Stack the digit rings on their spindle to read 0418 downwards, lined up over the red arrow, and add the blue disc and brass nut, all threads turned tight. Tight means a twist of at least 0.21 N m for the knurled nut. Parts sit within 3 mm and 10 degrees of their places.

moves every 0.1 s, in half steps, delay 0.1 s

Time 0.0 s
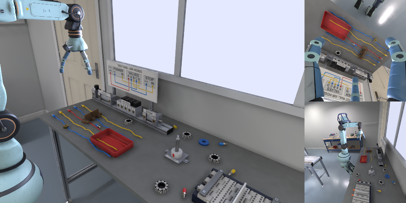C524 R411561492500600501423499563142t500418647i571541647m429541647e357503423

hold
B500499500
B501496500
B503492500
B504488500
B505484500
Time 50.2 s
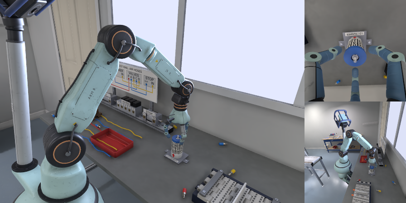C524 R531631454500600500474500597070t500457646i537522646m463521646e470518418

R434448525500488500500t500511500i490494500m510494500
R407466537500482500500t500502500i496498500m503498500
R392490544500478500500t500508498i490494497m510494497
R385502547500476500500t500502500i497498500m502499500
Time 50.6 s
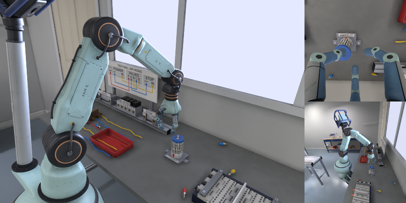C524 R518621459500600500465500594049t500468646i528516646m472516646e459512415

R383502548501472502500t500508498i491495497m509495497
R381502549501470502500t500500501i499500500m501500500
R385504547499472503500t500498501i503502501m497502501
R383504548499472503500i505503502m495503502
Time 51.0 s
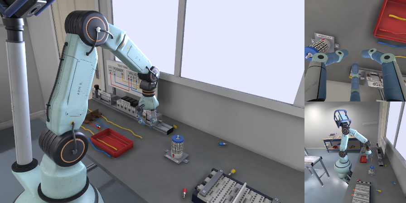C524 R493621469501600500447501585034t500473645i521512644m479512644e448508412

R382502551501472502500m497502502
R383504548501472502500
R381504549501472502500
R381504549502472504500
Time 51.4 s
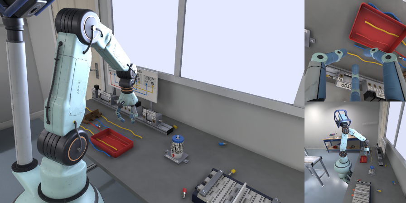C524 R467622479501600499430501572044t500470646i525515646m474515647e443507413

R382504551502470504500
R384504550501470502500
R382502551499472503500
R381504549499472503500
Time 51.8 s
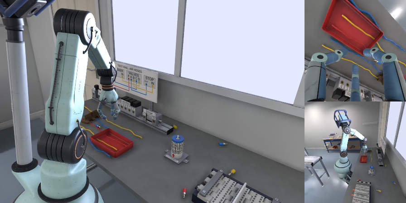C524 R441622488501600500416501555044t500470646i525515646m474515647e438508418

R380504551502472504500
R382504551502472504500
R381502549501472502500
R382504551501472502500
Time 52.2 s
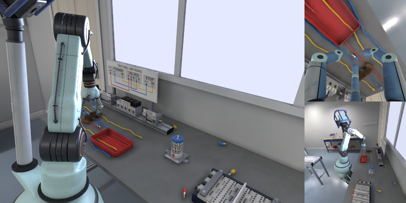C524 R415623498501600500407501536044t500470646i525515646m474515647e431511428

R380504551501472502500
R382506551501474502500
R385514547501478502500
R395538544501484502500
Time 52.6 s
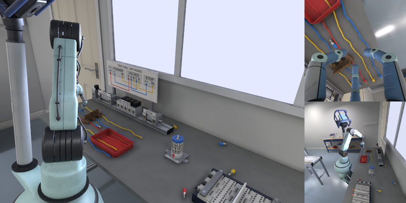C524 R389623508501600500401501516044t500470646i525515646m474515647e420518439

R410566539501488502500
R440588527501492502500
R469598515
R489582505501498502500
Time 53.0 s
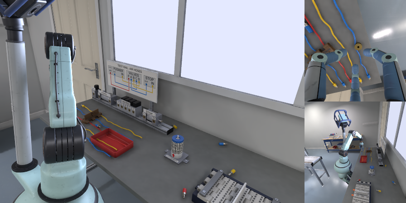C524 R370636516501600499400501506044t500470646i525515646m474515647e408529451

R498556501
R502530499501500502500
R502510499
hold
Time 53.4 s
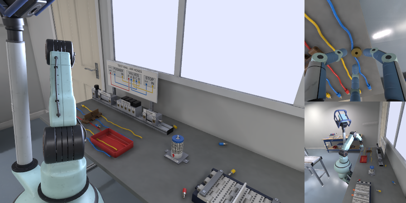C524 R369649516501600500400501506044t500470646i525515646m474515647e406535455

hold
R496508502
R495516503
R493522503
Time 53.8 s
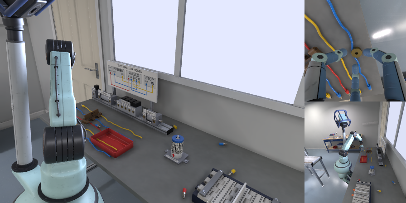C524 R369649516500600500400500506044t500470646i525515646m474515647e405536456

R494526501t500504500i496498500m505497500
R496528500
R498524501501500502500t500504500i496498500m505497500
R501516502t500504500i496498500m505497500
